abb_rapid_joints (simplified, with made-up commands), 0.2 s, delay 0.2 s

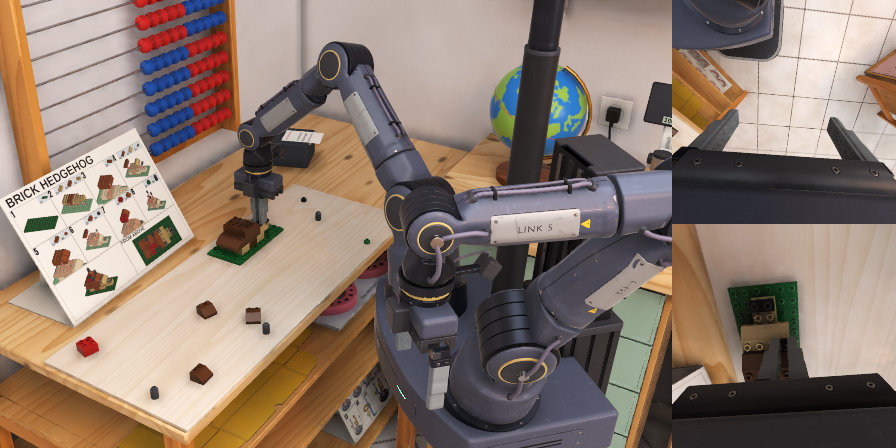R joints 67 36 10 80 -21 49 -94, 297 -642 72, 0 0 -100, -72 69 0, 8. L joints -14 -22 -5 121 -22 85 13, 241 270 337, 0 0 -100, 0 100 0, 110. Torso joints 534. Base. Camera 564 1016 1021, -23 -83 -50, -97 26 1
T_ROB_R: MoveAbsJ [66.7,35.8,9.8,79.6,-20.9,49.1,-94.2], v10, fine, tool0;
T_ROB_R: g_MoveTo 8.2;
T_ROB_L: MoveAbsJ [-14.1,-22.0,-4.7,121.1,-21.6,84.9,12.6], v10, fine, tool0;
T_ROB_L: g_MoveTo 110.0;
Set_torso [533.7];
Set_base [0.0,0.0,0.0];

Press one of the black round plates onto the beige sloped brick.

T_ROB_R: MoveAbsJ [66.7,35.8,9.8,79.7,-20.9,49.1,-94.1], v10, fine, tool0;
T_ROB_R: g_MoveTo 18.2;
Set_base [0.1,0.0,0.0];
